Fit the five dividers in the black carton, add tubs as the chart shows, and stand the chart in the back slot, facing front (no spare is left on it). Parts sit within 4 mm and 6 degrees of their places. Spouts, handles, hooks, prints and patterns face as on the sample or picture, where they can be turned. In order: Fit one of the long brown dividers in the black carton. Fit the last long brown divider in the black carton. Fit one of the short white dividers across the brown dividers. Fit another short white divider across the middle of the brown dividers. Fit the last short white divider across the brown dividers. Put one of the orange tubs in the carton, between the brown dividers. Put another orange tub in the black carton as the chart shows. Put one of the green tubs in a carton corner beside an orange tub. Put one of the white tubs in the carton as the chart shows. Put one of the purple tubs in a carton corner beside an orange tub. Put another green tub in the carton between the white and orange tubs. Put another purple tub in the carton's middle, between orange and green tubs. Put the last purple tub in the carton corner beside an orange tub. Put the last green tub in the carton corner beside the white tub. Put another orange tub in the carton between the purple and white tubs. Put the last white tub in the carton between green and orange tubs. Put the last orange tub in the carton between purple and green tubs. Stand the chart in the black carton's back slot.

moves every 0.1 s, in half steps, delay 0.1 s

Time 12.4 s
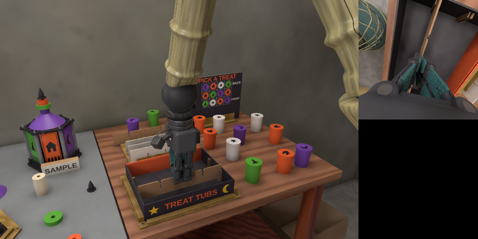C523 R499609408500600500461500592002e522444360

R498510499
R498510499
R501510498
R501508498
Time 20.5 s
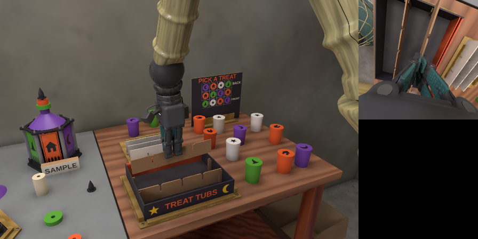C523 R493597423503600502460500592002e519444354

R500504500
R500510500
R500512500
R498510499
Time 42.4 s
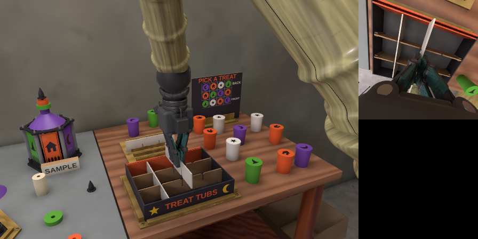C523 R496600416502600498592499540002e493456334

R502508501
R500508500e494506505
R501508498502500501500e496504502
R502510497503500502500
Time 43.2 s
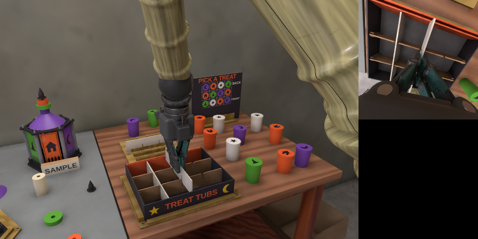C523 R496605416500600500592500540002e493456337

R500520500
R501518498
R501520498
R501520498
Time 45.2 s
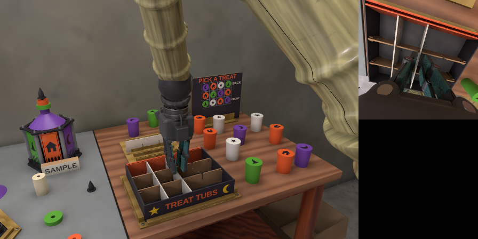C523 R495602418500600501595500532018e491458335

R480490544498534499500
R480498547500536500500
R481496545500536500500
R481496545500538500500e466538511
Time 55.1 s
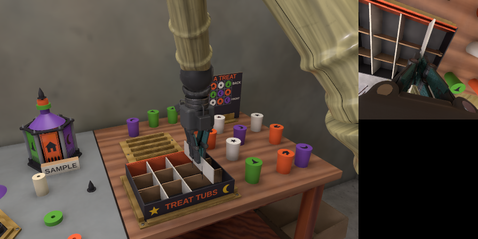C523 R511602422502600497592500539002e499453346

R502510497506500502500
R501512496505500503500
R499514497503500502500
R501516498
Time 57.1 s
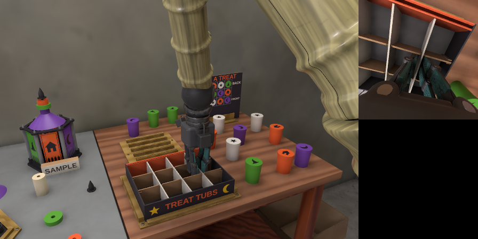C523 R511613422500600500592500539018e500456355

R501472498
R504450501
R528440505
R557444509500500500539e529472479
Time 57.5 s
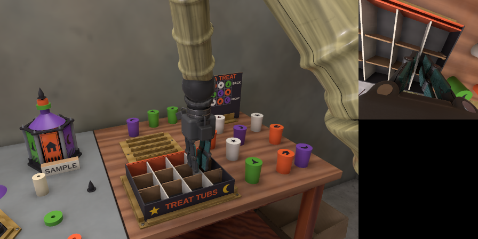C523 R513604422500600501592500539018e503451349

R584464516e542474509
R600486520e555478540
R608498523e561480553
R611498522501500498500e562484552
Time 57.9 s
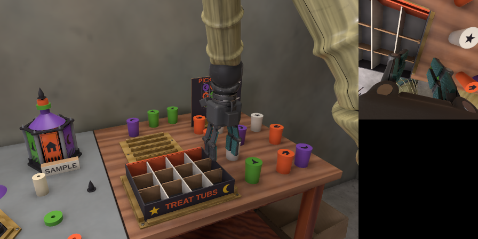C523 R534599427499600500592500539057e515446355

R609496521e563486550
R607496520e564488548
R609496521e563490545
R609496521e563494543
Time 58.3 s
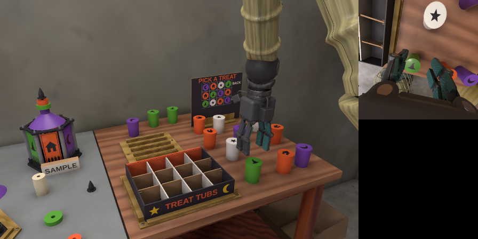C523 R558598431500600501592500540057e531442366

R599496519e556496538
R586496515e548500533
R564498512e533502522
R542498509e520502513
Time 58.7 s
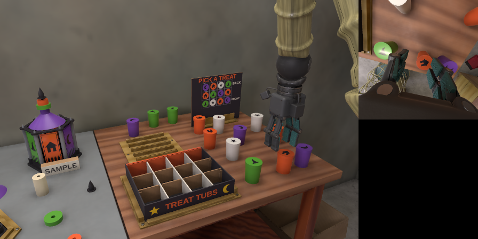C523 R577598435500600500592500540057e543442374

R519498503501500498500e505502506
hold
R500500500
hold
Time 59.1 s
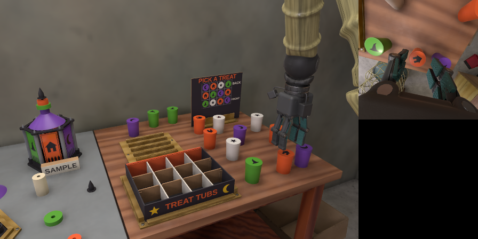C523 R580598435500600501592500540057e544442374

R500502500
R498518496500498500500
R499534494500496500500
R499538497500496500500
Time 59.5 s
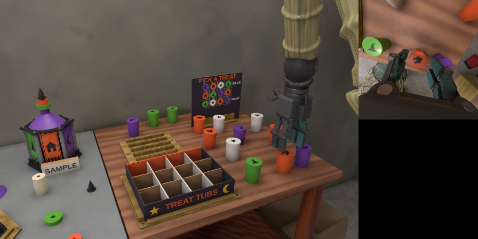C523 R580602435500600501591500541057e547443378

R501530498
R499518497
R499508497
hold
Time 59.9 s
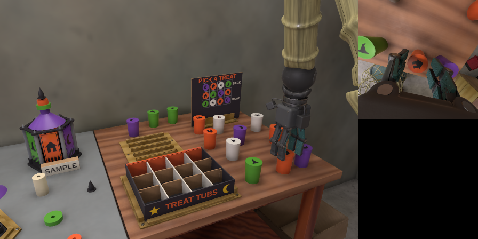C523 R580607435500600501591499542057e549445382

hold
R498500499500500500484
hold
hold
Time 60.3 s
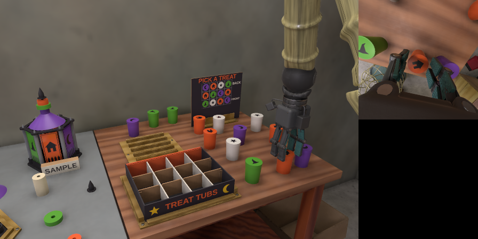C523 R579607435500600501591500542046e549445382

hold
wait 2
R500478500500498500500
R500456500500494500500
R499432497500484500500e473476440
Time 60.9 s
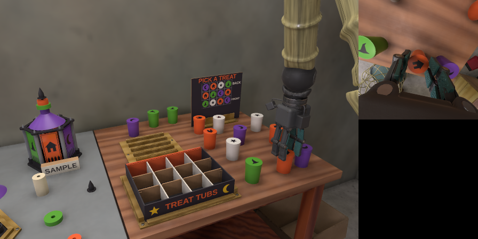C523 R580604435500600501590500543046e548443378

R493420496500474500500e452478431
R472430495500468500500e451482433
R447452493500464500500e466484440
R424478487500462500500e473490450
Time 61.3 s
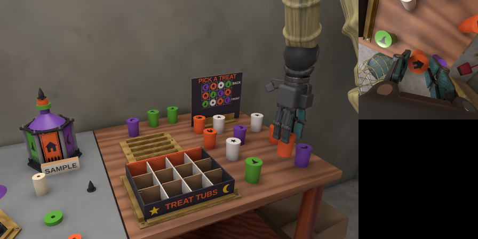C523 R575589434500600501580499560046e539438363

R406494485500464500500e476494457
R400498483500464500500e479496464
R400498483500462500500
R400500483499462502500
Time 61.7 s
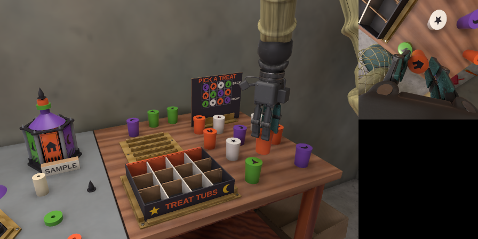C523 R555587431501600501559499581046e533437354

R399500482499464502500
R398500484499464502500e479500474
R400500483501464503500e479502478
R409502484501466503500e486502485
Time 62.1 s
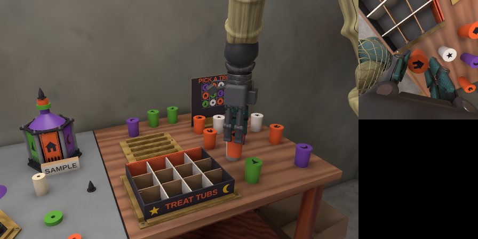C523 R533587427501600501534499594046e527438348

R423508489499470502500
R451516493499476502500
R478522497499484502500
R494516498501492503500
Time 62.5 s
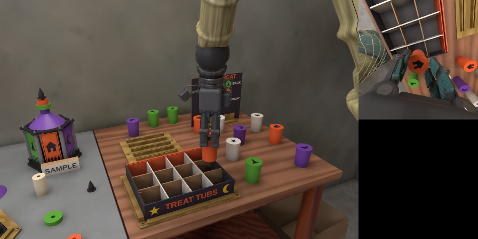C523 R518590425501600501514499599046e525439349

hold
hold
hold
hold
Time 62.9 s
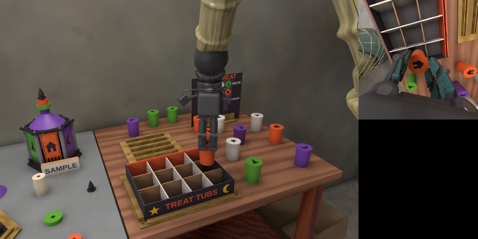C523 R518591425500600501512499599046e526439350

R501518498
R499538497
R498546499
R500544500
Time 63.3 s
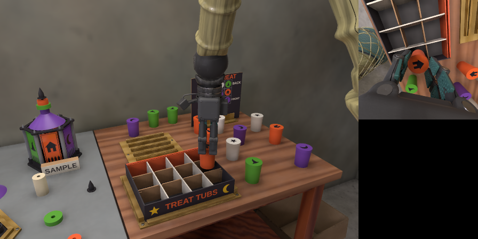C523 R518597425500600501512499599046e525441356

R501536498500500500500
R501526498
R500518500
R500512500
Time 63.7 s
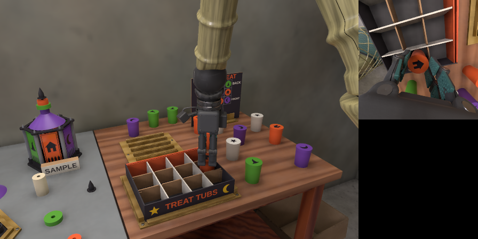C523 R518604425500600501512499599046e525443363

R500508500
hold
hold
R500500500
hold
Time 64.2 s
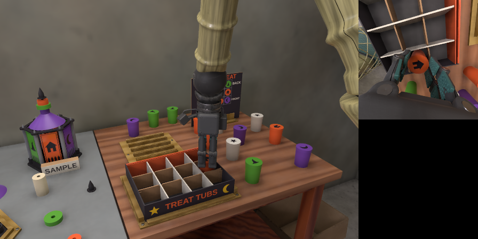C523 R518604425500600501512499599046e525444363

hold
hold
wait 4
R500500500500500500510
R500500500500500500507
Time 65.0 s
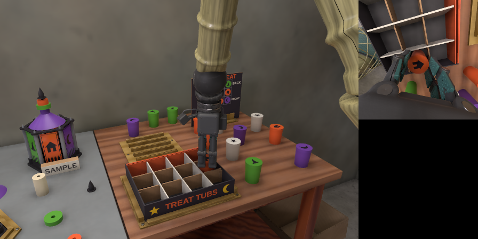C523 R518604425500600501512499599047e525443363

hold
hold
R499492497
R501472498
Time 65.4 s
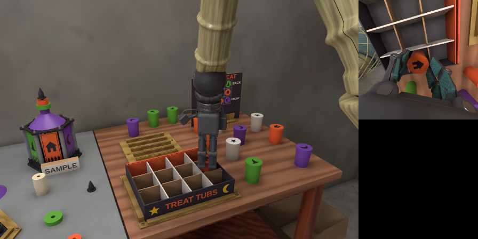C523 R518604425500600501512499599053e525443362

R505458503
R519470515
R539490531500498500500
R562500552
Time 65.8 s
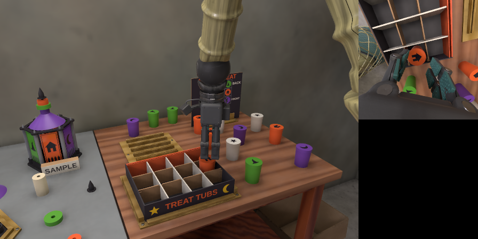C523 R523598428500600501511499599053e529441361

R575500563498498499504e536506551
R582498565e537510552
R582500565501498498500e544510552
R584500569503496499500e549510553
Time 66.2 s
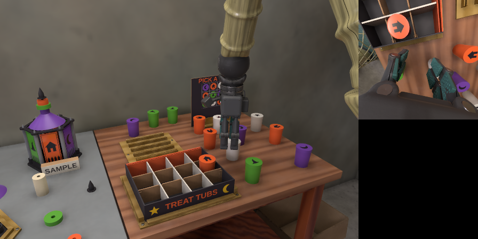C523 R540598443500600500510500600057e539442373

R584500569
R582498568501498498500
R582498568501496498500
R582498568e527522545
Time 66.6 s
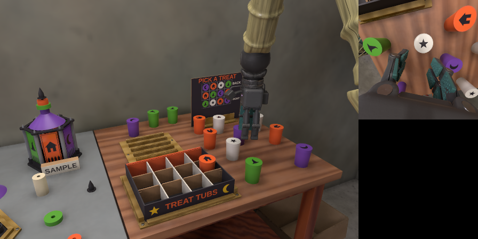C523 R559598458500600500507500600057e552445384

R582500568500498500500e506528545
R579498568501498498500e500532546
R580498567503498499500e508530544
R575498561503498499500e505530542
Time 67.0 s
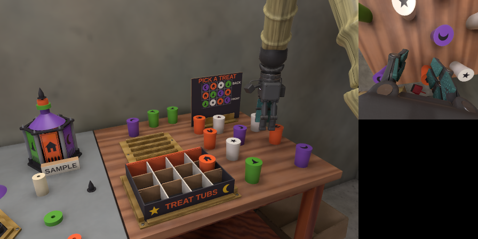C523 R577598473500600500505500600057e554452394

R564500551501498498500e506528538
R543498536501498498500e511520527
R526498522e513510516
R513498509e507504507
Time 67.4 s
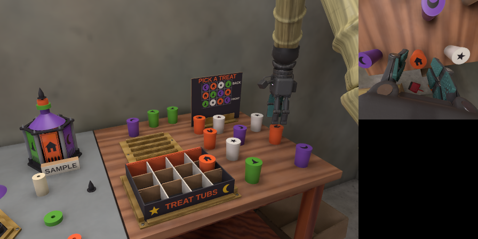C523 R588598482500600500504500600057e557456401

R503498499e502500501
Re498500499
hold
hold
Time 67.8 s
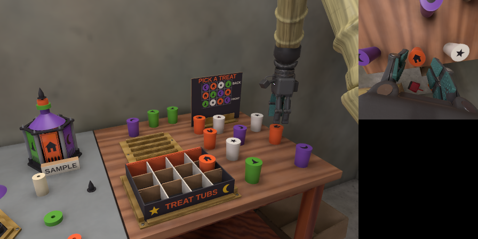C523 R588598482500600500504500600057e557456401

hold
hold
R498498499
hold
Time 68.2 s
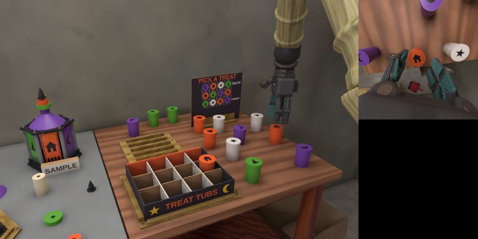C523 R588598482500600500504500600057e557456401

hold
hold
R499518494500498500500
R498536492
R499538494
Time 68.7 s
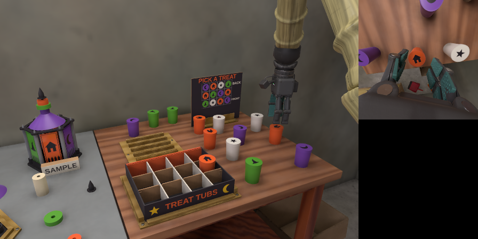C523 R588601482500600500503499600057e558458403

R501528498
R501516498
R499508497
hold
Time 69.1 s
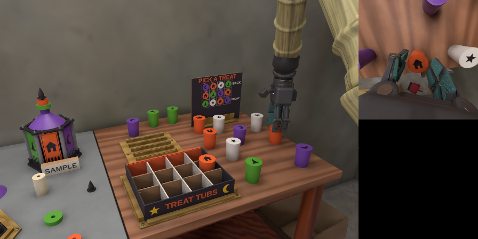C523 R588607482500600500503500600057e559460405

hold
R499498497500500500484
hold
hold
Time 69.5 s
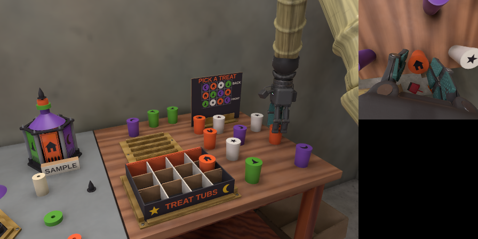C523 R588607481500600500503500600047e559460405

hold
R500500500
hold
hold
R500480500502502501500
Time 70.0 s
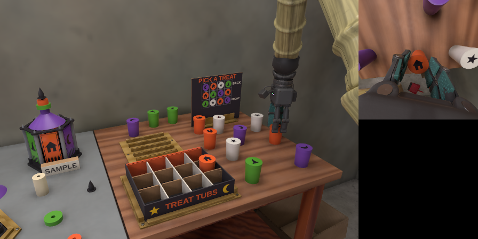C523 R588607481500600500503500600047e559460405

R500456500502506501500e485482475
R499430497500516500500
R493416493501526498500
R474426482501532498500
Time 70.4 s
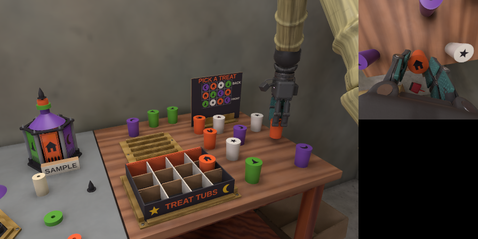C523 R588596482500600500512500599047e553454397

R453446470500536500500
R430472460500536500500e420498468
R416492453498536499500e410506468
R411502454497536501500e413510465
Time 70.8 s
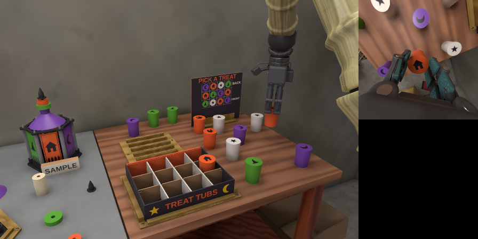C523 R576586475501600501538498592047e535452387

R412506459499536502500e415510457
R413506458499538502500e417510451
R409498453499538502500e417512444
R408496450499536502500e418514439
